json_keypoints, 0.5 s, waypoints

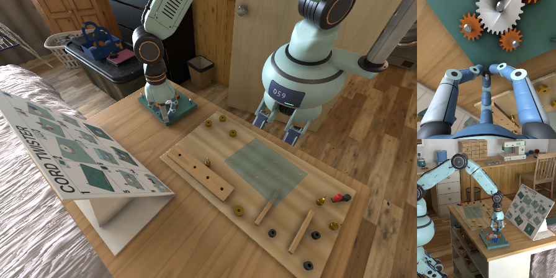R 469 -267 835, 1 0 -100, -41 91 -1, 12, tips 0 -14 146, 13 7 146, -12 7 146. Base. Camera 741 173 1306, -47 -42 -78, -64 76 -2
{"arm": {"points": [468.0, -266.4, 955.0, 475.5, -281.5, 835.1, 462.2, -252.2, 834.9], "thumb": [0.0, -13.6, 146.2], "index": [13.1, 7.1, 145.9], "middle": [-11.9, 6.8, 146.1]}, "base": [0.0, 0.0, 0.000]}

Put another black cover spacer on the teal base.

{"arm": {"points": [469.0, -261.3, 995.1, 479.0, -281.7, 875.2, 460.8, -241.7, 874.9], "thumb": [0.0, -20.0, 146.2], "index": [17.1, 9.1, 146.0], "middle": [-17.9, 10.5, 146.0]}}
